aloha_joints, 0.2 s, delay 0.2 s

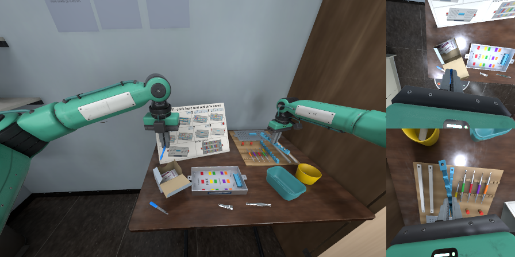R joints 109 47 -119 63 -73 83 -3, 712 -479 875, 1 -1 -100, -25 97 -1, 9. L joints 102 29 -79 101 104 -103 -110, 537 82 1001, 0 -1 -100, -8 -100 1, 5. Torso joints 480. Base. Camera 146 -5 1295, 86 -3 -50, -4 -100 0
[1.781, 0.505, -1.385, 1.771, 1.809, -1.803, -1.911, 0.04, 1.908, 0.826, -2.076, 1.108, -1.265, 1.442, -0.051, 0.08, 0.480, 0.000, 0.000, 0.000]

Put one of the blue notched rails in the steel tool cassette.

[1.782, 0.505, -1.385, 1.770, 1.808, -1.803, -1.911, 0.00, 1.942, 0.838, -2.025, 1.441, -1.309, 1.429, -0.115, 0.00, 0.480, 0.000, 0.000, 0.000]
